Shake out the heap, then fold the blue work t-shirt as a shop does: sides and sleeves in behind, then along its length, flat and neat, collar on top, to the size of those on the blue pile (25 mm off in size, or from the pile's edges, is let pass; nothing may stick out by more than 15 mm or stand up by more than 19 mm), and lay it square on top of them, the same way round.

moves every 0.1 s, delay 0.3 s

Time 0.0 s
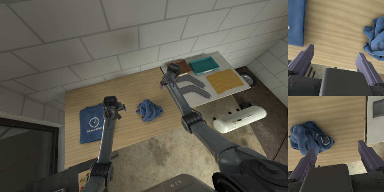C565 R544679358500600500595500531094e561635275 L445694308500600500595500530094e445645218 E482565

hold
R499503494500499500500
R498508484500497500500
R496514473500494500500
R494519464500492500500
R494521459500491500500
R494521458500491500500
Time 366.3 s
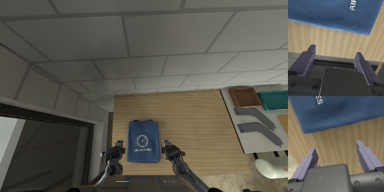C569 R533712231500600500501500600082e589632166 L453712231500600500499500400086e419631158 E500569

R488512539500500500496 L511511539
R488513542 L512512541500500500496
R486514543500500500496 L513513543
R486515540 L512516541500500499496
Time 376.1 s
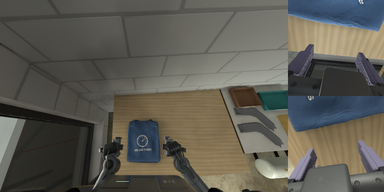C569 R538714232500600500501500600094e584630160 L448714232500600500498500400094e426629153 E500569

R501497486 L499497485
R502493471 L499493471
R502492463 L499492463
R501492467 L499492467e504470473
R501492468 L498492467e506468474
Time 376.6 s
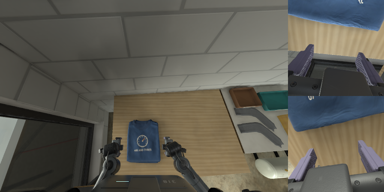C569 R538713228500600500501500600094e591626159 L447713228500600500498500400094e426624148 E500569

R502493468 L499493468
R501496480 L499496481501499500500
L500499494
L500500500500500500500
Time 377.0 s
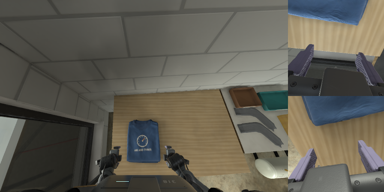C569 R539709213500600500501500600094e606620164 L447709212500600500498500400094e427610137 E500569

R500500500499500499500
hold
R500500501500500500500 L500500501
hold
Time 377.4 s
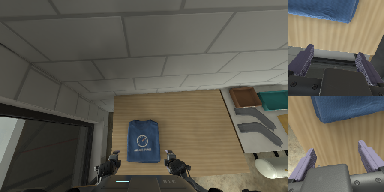C569 R539709209500600500501500600094e607619166 L447709209500600500499500400094e427608135 E500569

R500500500
B499500500
B492500500
B478500500
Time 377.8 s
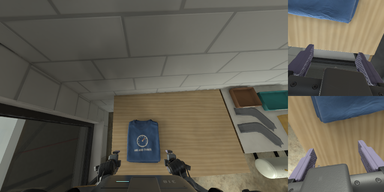C569 R539708210500600500501500600094e607619165 L447709209500600500499500400094e427609136 E500569

B463500500
B451500500
B445500500
B444500500
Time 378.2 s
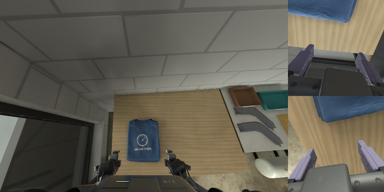C568 R539709210500600500501500600094e607620163 L447709210500600500499500400094e427609133 E500569

B449500500
B459500500
B472500500
B487500500
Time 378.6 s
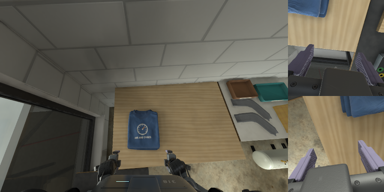C569 R539708209500600500501500600094e607619163 L447709209500600500499500400094e427609133 E500569

hold
hold
hold
hold
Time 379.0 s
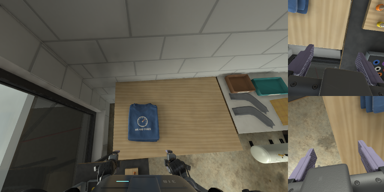C569 R539708209500600500501500600094e607619166 L447709209500600500499500400094e427609136 E500569

hold
hold
hold
hold
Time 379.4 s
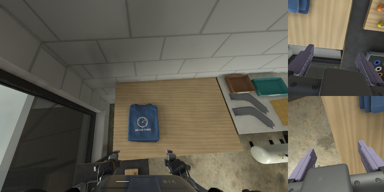C569 R539709209500600500501500600094e607619165 L447709209500600500499500400094e427609136 E500569

hold
hold
hold
hold
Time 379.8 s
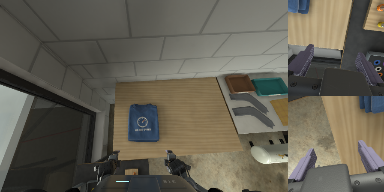C569 R539709209500600500501500600094e607619165 L447709209500600500499500400094e427609136 E500569

hold
hold
hold
hold
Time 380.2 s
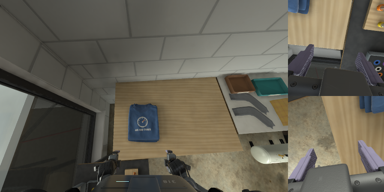C569 R539709209500600500501500600094e607619165 L447709209500600500499500400094e427609136 E500569

done
